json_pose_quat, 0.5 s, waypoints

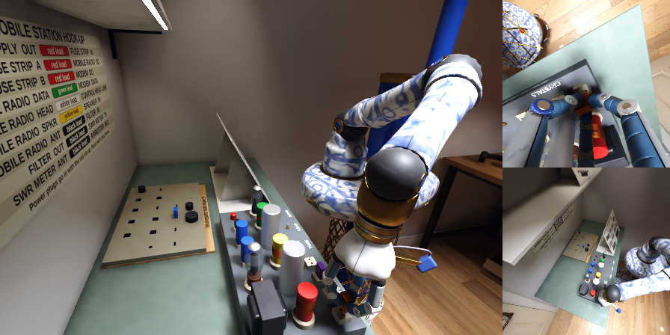R 443 376 102, 8 -3 -100, 94 32 7, 8, tips 0 -13 146, 10 6 145, -11 6 146. Base. Camera 756 566 497, -45 -80 -40, -88 48 3
{"arm": {"position": [0.443, 0.376, 0.102], "rotation": [0.042, 0.583, 0.811, 0.014], "gripper": 0.008, "thumb": [0.000, -0.013, 0.146], "index": [0.010, 0.006, 0.145], "middle": [-0.011, 0.006, 0.146]}, "base": [0.000, 0.000, 0.000]}

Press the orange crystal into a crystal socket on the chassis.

{"arm": {"position": [0.444, 0.375, 0.098], "rotation": [0.048, 0.592, 0.805, 0.010], "gripper": 0.009, "thumb": [-0.001, 0.008, 0.133], "index": [-0.010, -0.006, 0.131], "middle": [0.012, -0.012, 0.128]}}
